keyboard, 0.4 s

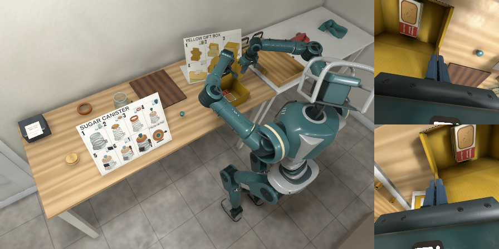R 412 960 1082, -4 100 8, -86 0 -51, 2. L 241 958 969, -6 100 8, -80 0 -60, 2. Base. Camera 1159, 6 82 57, 100 -7 0

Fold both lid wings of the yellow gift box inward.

R> d6 f6 s7 i5 j3 x2 L> d5 f6 s8 i4 j3 x2
